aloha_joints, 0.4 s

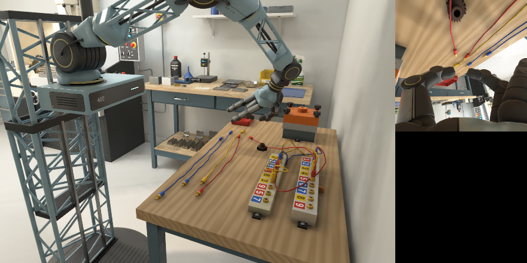R joints 6 63 48 89 161 -55 7, 634 384 993, -39 30 -87, -81 -56 17, 24, tips 0 -25 158, 30 124 158, 0 23 160, -30 125 157. Torso joints 649. Base. Camera 775 -762 1350, -32 88 -35, 94 34 0
[0.108, 1.105, 0.832, 1.550, 2.817, -0.961, 0.115, 0.16, 0.000, -0.025, 0.158, 0.030, 0.124, 0.158, 0.000, 0.023, 0.160, -0.030, 0.125, 0.157, 0.649, 0.000, 0.000, 0.000]

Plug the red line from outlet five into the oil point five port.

[0.159, 1.203, 0.934, 1.562, 2.712, -0.924, 0.219, 0.16, 0.000, -0.025, 0.158, 0.030, 0.125, 0.157, 0.000, 0.023, 0.160, -0.030, 0.125, 0.157, 0.651, 0.000, 0.000, 0.000]
